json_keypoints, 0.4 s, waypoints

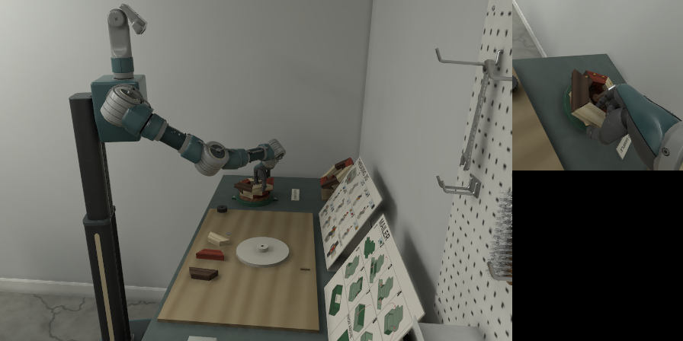R 561 123 950, 1 0 -100, -29 96 0, 26, tips 15 19 124, 15 75 125, 7 44 64, -10 42 58, -22 41 52. Base. Camera 335 -1541 1648, 12 93 -35, 99 -12 0
{"arm": {"points": [559.8, 122.8, 1070.1, 567.2, 100.6, 950.2, 554.1, 144.5, 950.0], "thumb": [14.8, 18.6, 124.1], "index": [15.2, 74.5, 125.3], "middle": [6.7, 44.4, 64.5], "ring": [-10.4, 42.0, 57.6], "little": [-22.1, 40.9, 51.9]}, "base": [0.0, 0.0, 0.000]}

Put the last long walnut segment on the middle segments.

{"arm": {"points": [558.8, 121.0, 1078.0, 566.7, 97.5, 958.1, 552.7, 144.1, 957.9], "thumb": [14.8, 16.4, 124.1], "index": [15.3, 76.9, 125.3], "middle": [5.7, 43.6, 72.9], "ring": [-10.3, 40.7, 63.7], "little": [-21.5, 39.1, 56.9]}, "base": [0.2, 0.8, 0.001]}
